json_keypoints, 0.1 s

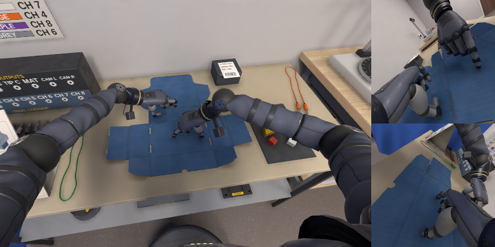R 487 -80 16, 0 0 -100, 18 98 0, 58, tips 15 1 125, 15 105 123, 7 44 74, -10 40 64, -21 40 58. L 626 -8 17, 5 -34 -94, -15 93 -34, 29, tips 16 -17 107, 16 -77 107, 6 -43 75, -10 -40 67, -22 -39 60. Camera 121 -10 616, 58 -9 -81, -15 -99 0
{"right": {"points": [486.8, -79.5, 136.4, 480.0, -118.1, 16.4, 494.4, -41.3, 16.4], "thumb": [15.4, 1.1, 124.6], "index": [15.1, 104.9, 123.1], "middle": [6.5, 43.8, 74.4], "ring": [-9.9, 40.1, 63.9], "little": [-21.3, 39.7, 58.4]}, "left": {"points": [619.2, 32.2, 129.8, 622.1, 14.6, 8.7, 629.4, -30.6, 25.2], "thumb": [16.0, -16.8, 106.6], "index": [16.1, -77.3, 107.5], "middle": [6.0, -43.5, 74.7], "ring": [-9.8, -40.3, 66.6], "little": [-21.7, -39.1, 59.9]}}

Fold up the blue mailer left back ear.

{"right": {"points": [487.0, -83.5, 131.1, 479.0, -126.9, 11.2, 495.3, -40.4, 11.1], "thumb": [14.4, -12.8, 121.6], "index": [15.1, 96.9, 125.1], "middle": [6.6, 43.9, 74.6], "ring": [-9.9, 40.0, 65.4], "little": [-21.2, 39.5, 59.8]}, "left": {"points": [620.6, 46.2, 166.5, 623.5, 28.4, 45.4, 630.9, -17.0, 62.1], "thumb": [16.6, -16.3, 106.8], "index": [16.0, -77.4, 107.5], "middle": [6.0, -43.5, 74.8], "ring": [-9.8, -40.4, 66.7], "little": [-21.5, -39.1, 59.9]}}
